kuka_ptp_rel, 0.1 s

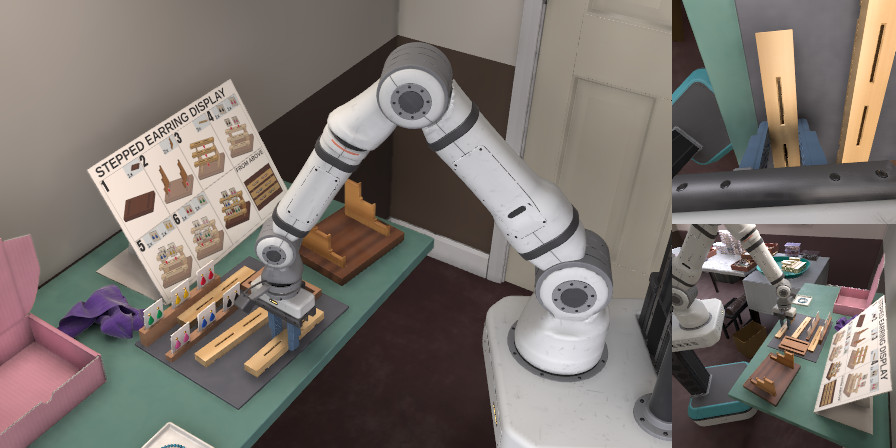R joints 8 36 116 0 29 -63, 528 -69 24, 0 0 -100, 82 -58 0, 29. Torso joints 482. Base. Camera 387 1021 1111, 4 -80 -60, -100 -4 -1

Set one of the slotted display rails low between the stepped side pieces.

PTP_REL {A1 1.17, A2 -1.32, A3 0.56, A4 0.00, A5 0.78, A6 -0.68}
GRIP(0.0)
